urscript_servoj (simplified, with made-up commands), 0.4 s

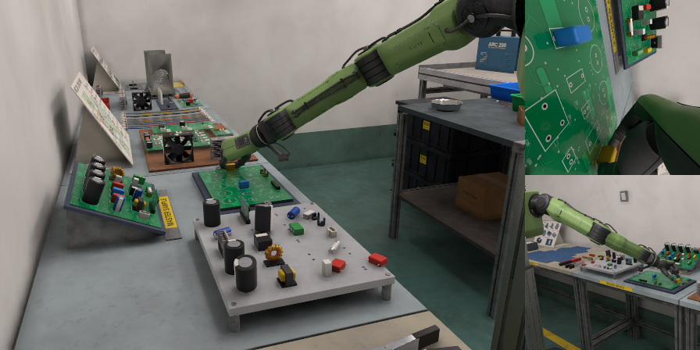R joints -22 66 67 -29 34, 324 -762 -8, -17 -72 -68, 97 -24 1, 12, tips 16 28 124, 15 65 126, 7 45 63, -10 43 56. Torso joints 703. Base. Camera 954 384 414, -51 -79 -33, -84 55 -2
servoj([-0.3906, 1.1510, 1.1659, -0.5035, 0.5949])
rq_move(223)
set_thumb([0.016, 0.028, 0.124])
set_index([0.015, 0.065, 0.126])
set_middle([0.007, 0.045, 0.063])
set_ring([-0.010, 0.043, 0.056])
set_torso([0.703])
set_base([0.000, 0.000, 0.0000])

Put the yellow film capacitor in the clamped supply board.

servoj([-0.3731, 1.1371, 1.1457, -0.4898, 0.5740])
rq_move(255)
set_thumb([0.017, 0.036, 0.122])
set_index([0.016, 0.056, 0.124])
set_base([0.000, 0.000, 0.0002])
